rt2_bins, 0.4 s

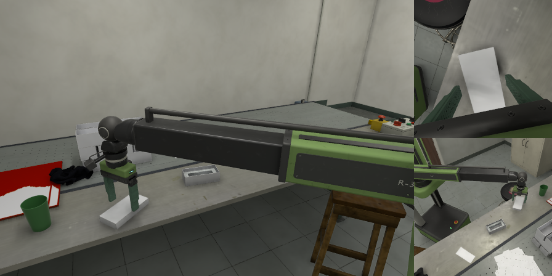R 874 294 46, 0 0 -100, 98 19 0, 92. Camera 229 643 560, 59 -71 -39, -77 -64 0

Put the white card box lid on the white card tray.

0 128 128 111 128 128 128 42
